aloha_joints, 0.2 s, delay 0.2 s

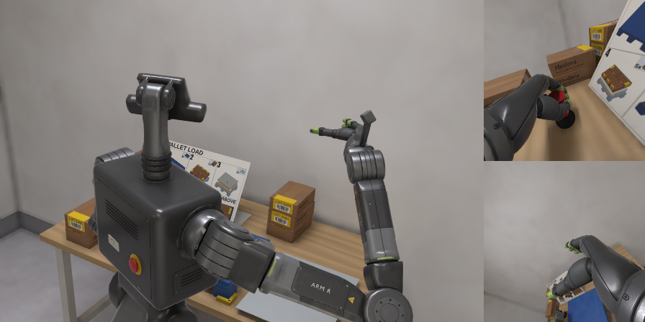R joints 61 52 -22 121 -96 49 -81, 432 -114 1392, 3 100 -3, 100 -3 -2, 96, tips 15 -12 123, 21 106 124, 4 106 125, -13 107 122, -28 104 102. L joints 6 33 13 64 -30 -61 113, 370 705 782, 33 39 -86, 32 -90 -29, 3, tips 22 -48 120, 23 -62 122, 5 -70 123, -9 -30 84, -18 -32 68. Torso joints 370. Base. Camera -536 -869 1832, 61 68 -41, 76 -65 5
[0.109, 0.568, 0.219, 1.121, -0.517, -1.057, 1.970, 0.03, 0.022, -0.048, 0.120, 0.023, -0.062, 0.122, 0.005, -0.070, 0.123, -0.009, -0.030, 0.084, -0.018, -0.032, 0.068, 1.060, 0.912, -0.388, 2.106, -1.675, 0.852, -1.421, 1.00, 0.015, -0.012, 0.123, 0.021, 0.106, 0.124, 0.004, 0.106, 0.125, -0.013, 0.107, 0.122, -0.028, 0.104, 0.102, 0.370, 0.000, 0.000, 0.000]

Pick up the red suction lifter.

[0.100, 0.571, 0.227, 1.151, -0.505, -1.074, 1.952, 0.00, 0.017, -0.078, 0.099, 0.021, -0.048, 0.117, 0.005, -0.055, 0.117, -0.009, -0.033, 0.090, -0.018, -0.033, 0.068, 1.060, 0.912, -0.388, 2.106, -1.674, 0.851, -1.421, 1.00, 0.015, -0.012, 0.123, 0.021, 0.106, 0.124, 0.004, 0.106, 0.125, -0.013, 0.107, 0.122, -0.028, 0.104, 0.102, 0.370, 0.000, 0.000, 0.000]
